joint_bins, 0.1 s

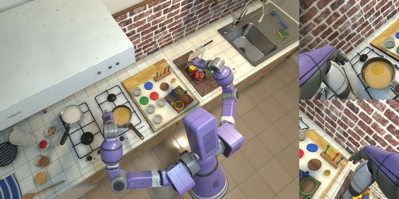R joints 99 54 -25 96 67 -102 14, 539 -332 303, 7 2 -100, 98 17 7, 96, tips 15 -12 123, 24 105 124, 6 106 126, -10 40 66. L joints 120 66 -59 96 82 -86 19, 538 331 303, 7 -1 -100, -98 17 -7, 96, tips 15 12 123, 21 -106 124, 3 -106 126, -12 -107 122. Torso joints 438. Base. Camera 134 324 1411, 33 -22 -92, -56 -83 1

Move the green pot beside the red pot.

128 127 128 128 128 128 128 255 128 128 128 128 128 128 128 128 128 128 128 128 128 128 128 127 128 128 127 255 128 128 128 128 128 128 128 128 128 128 128 128 128 128 138 127
